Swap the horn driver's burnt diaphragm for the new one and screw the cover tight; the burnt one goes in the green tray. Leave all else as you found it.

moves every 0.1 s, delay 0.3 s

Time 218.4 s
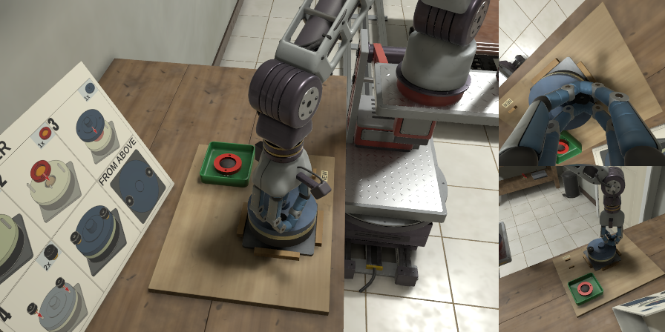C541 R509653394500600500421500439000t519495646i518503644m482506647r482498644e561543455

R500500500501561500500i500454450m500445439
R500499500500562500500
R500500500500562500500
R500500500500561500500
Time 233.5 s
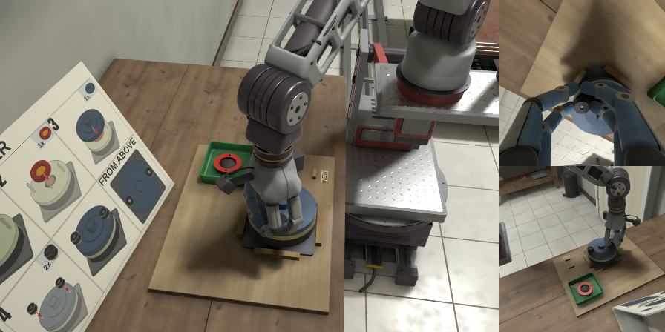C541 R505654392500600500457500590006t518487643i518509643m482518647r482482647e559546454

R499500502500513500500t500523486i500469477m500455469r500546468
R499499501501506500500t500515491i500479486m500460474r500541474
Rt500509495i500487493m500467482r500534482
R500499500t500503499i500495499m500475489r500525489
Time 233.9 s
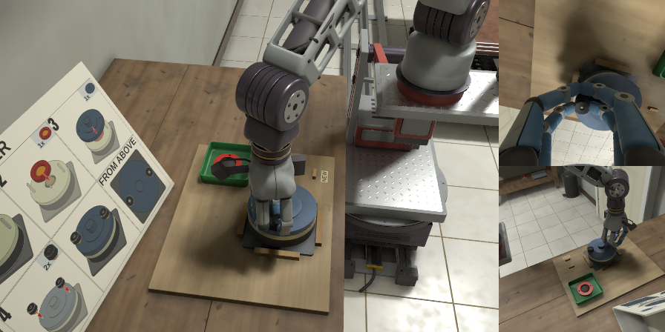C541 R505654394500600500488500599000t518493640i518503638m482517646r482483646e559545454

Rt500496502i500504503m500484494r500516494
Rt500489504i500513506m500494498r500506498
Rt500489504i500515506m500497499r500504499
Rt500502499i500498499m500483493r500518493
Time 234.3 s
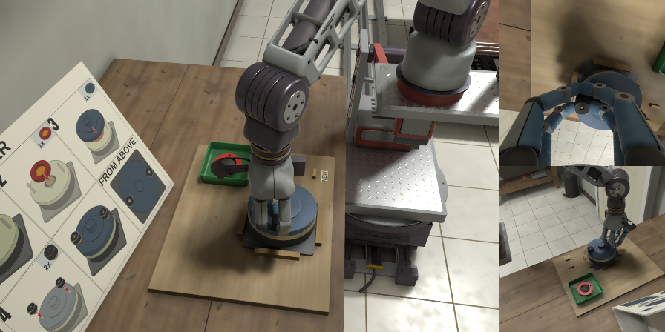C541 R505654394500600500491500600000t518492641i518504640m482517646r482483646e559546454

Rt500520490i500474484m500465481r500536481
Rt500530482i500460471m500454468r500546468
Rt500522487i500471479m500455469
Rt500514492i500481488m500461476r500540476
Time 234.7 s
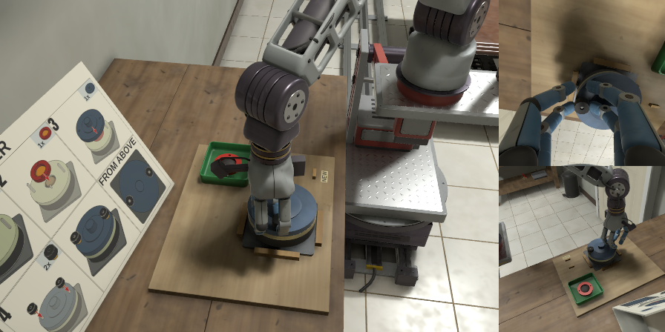C541 R505654394500600500491500600009t518486643i518511643m482517646r482482646e559545454

Rt500508496i500489494m500469483r500532483
Rt500501499i500497499m500477489r500524489
Rt500494502i500506503m500486495r500514495
Rt500488504i500515506m500497499r500504499
Ri500515506
Rt500507497i500492496m500477490r500524490
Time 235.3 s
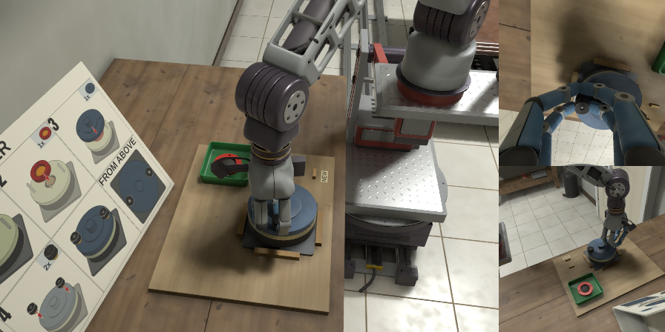C541 R505654394500600500491500600000t518492641i518503639m482517646r482483646e559546454

R500500501500502500500t500525487i500468480m500461476r500540476
R500500502500508500500t500530483i500461472m500454469r500546468
R500500502500515500500t500519488i500474481m500455469
R500500503500518500500t500513493i500482489m500462477r500539476
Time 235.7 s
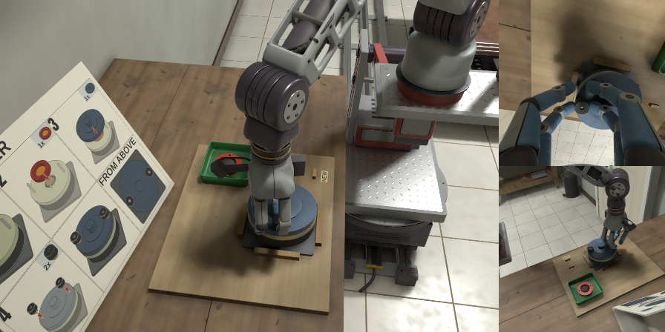C541 R505654394500600500491500600006t518488642i518509642m482517646r482483646e559545454

R500500503500517500500t500506497i500490495m500470485r500532484
R500500502500511500500t500499500i500499500m500478491r500523490
Rt500493502i500507503m500488495r500514495
R500500500t500488504i500516506m500497499r500504499
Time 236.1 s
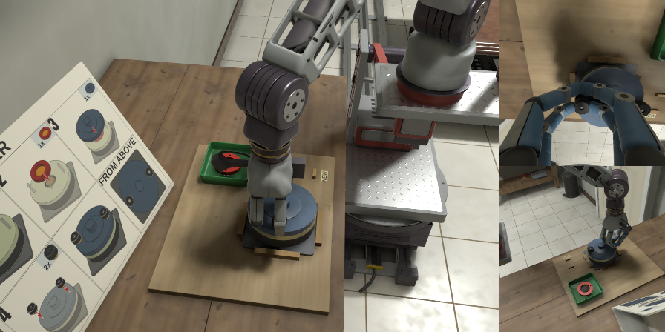C541 R505654395500600500511500599000t518493640i518503639m482516646r482483646e559545455

Ri500515506
Rt500506498i500493497m500479491r500522491
Rt500524488i500469481m500462478r500539477
Rt500530483i500460472m500455469r500546468
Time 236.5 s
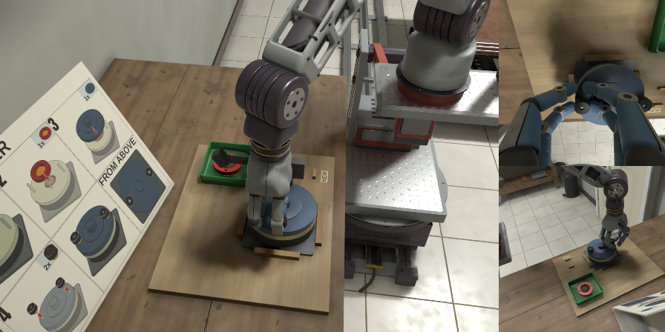C541 R505654395500600500517500598012t518484643i518512643m482518646r482482646e559545455

Rt500520488i500473481
Rt500513492i500481488m500461476r500540475
Rt500507496i500490495m500469484r500532483
Rt500501500i500498500m500477490r500524490
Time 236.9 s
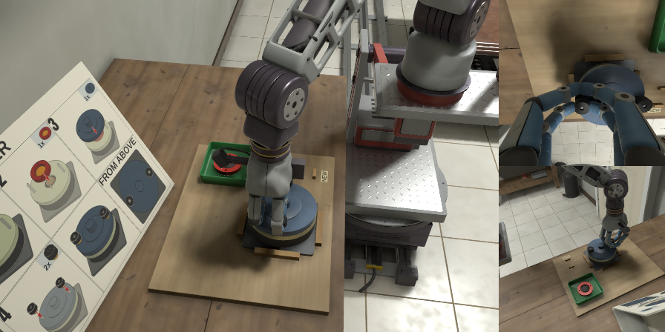C541 R505654395500600500517500598000t518493640i518503638m482516645r482483646e559545455

Rt500494502i500507504m500486495r500514495
Rt500488505i500516507m500497500r500504499
Rt500489504m500497499
Rt500503499i500496498m500482493r500519493
Rt500521489i500472483m500465480r500536480
Rt500531482i500460471m500454468r500546468
R500500501500506500500t500522487i500471479m500455469
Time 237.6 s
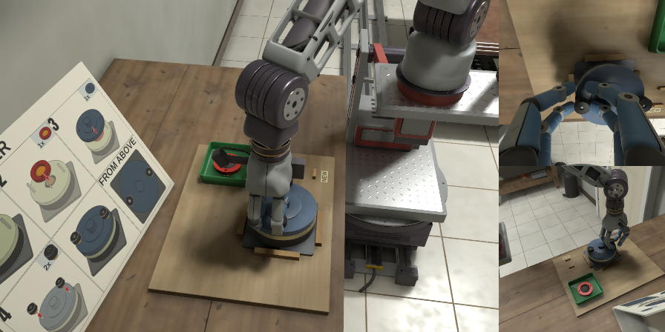C541 R505654395500600500518500598017t518482645i518515645m482518646r482482647e559545455

R501500502500513500500t500515492i500480488m500460475r500541474
R501499503500517500500t500509495i500488494m500467482r500534482
R501499503500518500500t500502499i500496499m500475489r500526489
R501500502500514500500t500496502i500504503m500484494r500517494
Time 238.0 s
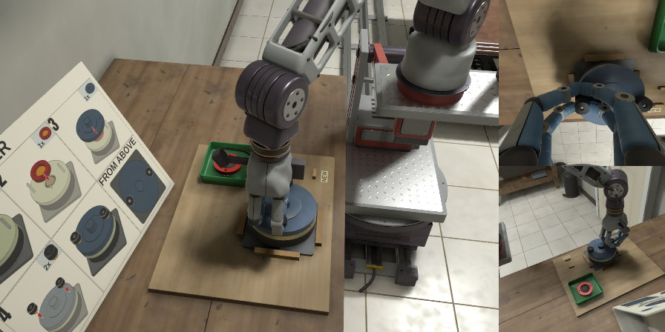C541 R505654395500600500520500598000t518493640i518502638m482516645r482483646e559545455

Rt500489504i500513506m500494498r500507498
R500500500t500489504i500515506m500497499r500505499
Rt500501500i500500499m500484494r500517493
Rt500519491i500476486m500466483r500534482
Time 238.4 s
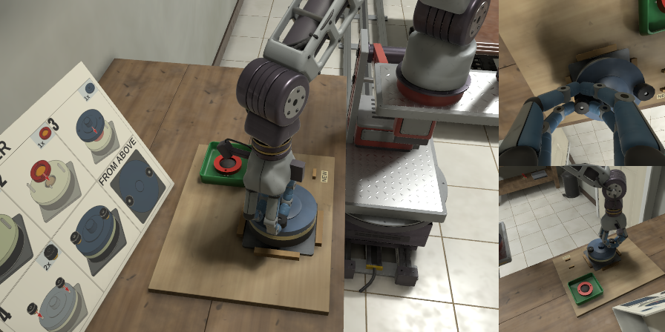C541 R505654396500600500541500591000t518491641i518504640m482517646r482482646e559544456

Rt500530482i500461472m500454469r500547468
Rt500523486i500469479
Rt500515492i500480488m500460475r500541475
Rt500508495i500488494m500467482r500533482
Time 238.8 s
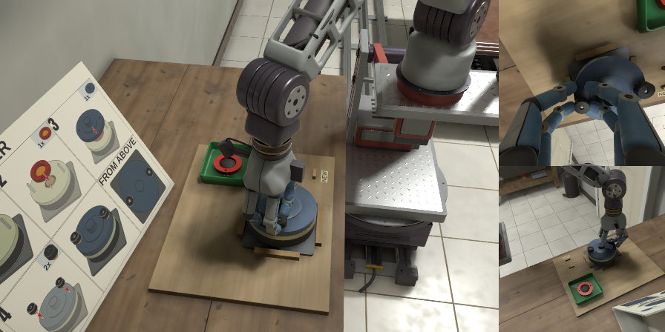C541 R505654396500600500542500591001t518490642i518507641m482518646r482482646e559544456

Rt500502499i500497499m500475489r500525489
Rt500495501i500505503m500485494r500516494
Rt500489504i500515506m500495498r500506498
Ri500515506m500496499r500505499
Rt500504499i500496498m500480492r500520492
Rt500522489i500472483m500463479r500537479
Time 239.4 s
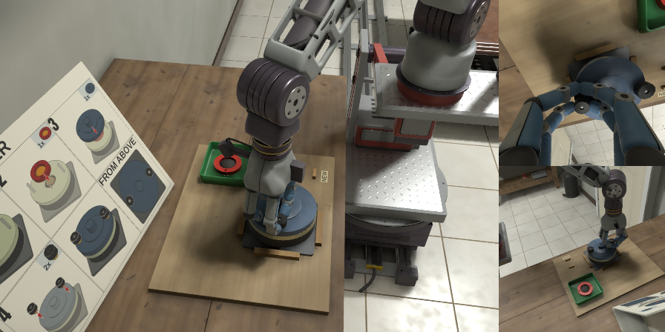C541 R505654396500600500542500591000t518491641i518504639m482518646r482482646e559544456

Rt500530483i500461473m500454469r500547468
Rt500520487i500472480r500546468
Rt500514492i500481488m500460476r500540475
Rt500507496i500489495m500468484r500533483
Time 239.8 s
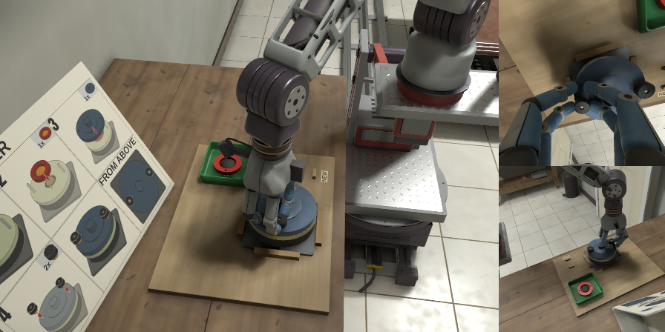C541 R505654396500600500542500591000t518491641i518505640m482518646r482482646e559544456

Rt500501499i500498499m500476489r500524489
Rt500494502i500506503m500486495r500515494
Rt500488505i500516507m500496499r500505499
Rr500505499
Rt500505498i500495498m500480492r500521492
Rt500523488i500471482m500463479r500538478
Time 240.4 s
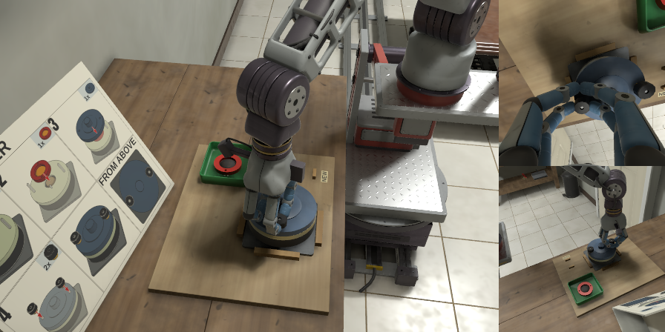C541 R505654396500600500542500591000t518489642i518505640m482518646r482482646e559544456

Rt500530482i500460471m500454468r500547467
Rt500520488i500472480m500454469r500546468
Rt500513492i500481488m500460476r500540475
Rt500507497i500489495m500468484r500532483
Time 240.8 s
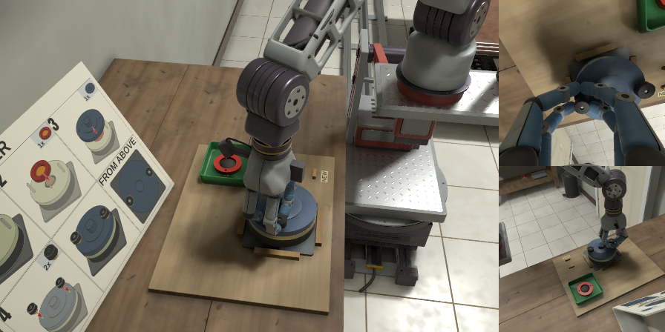C541 R505654396500600500542500591000t518493640i518503639m482517646r482483646e559544456

Rt500501500i500497500m500476490r500524490
Rt500494502i500506503m500486495r500515494
Rt500488504i500515506m500496499r500505499
Rr500505499
Rt500504499i500495498m500480492r500521492
Rt500522489i500471482m500463479r500538478
Rt500530483i500461472m500454469r500547468
